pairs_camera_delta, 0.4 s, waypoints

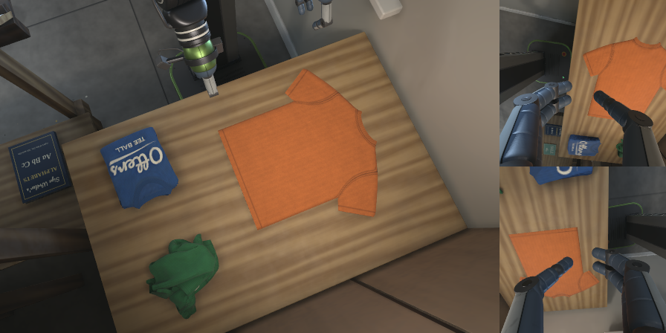R -96 -196 727, 0 19 98, -36 -92 18, 28, tips 0 -23 145, 12 22 147, -12 22 147. L 147 -359 760, 0 19 98, 46 87 -17, 32, tips 0 25 145, 12 -24 147, -12 -24 147. Base. Camera 973, 0 -19 -98

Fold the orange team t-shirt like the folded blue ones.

R: position x=+0 y=+22 z=+109 rotation rx=-0.1 ry=+0.1 rz=+0.0 grip=+1 thumb thumb_x=+0 thumb_y=+0 thumb_z=+0 index index_x=+0 index_y=+0 index_z=+0 middle middle_x=+0 middle_y=+0 middle_z=+0 | L: position x=+0 y=+22 z=+108 grip=+1 thumb thumb_x=+0 thumb_y=+0 thumb_z=+0 index index_x=+0 index_y=+0 index_z=+0 middle middle_x=+0 middle_y=+0 middle_z=+0 | base forward=+0 left=+0 turn_left=+0.0
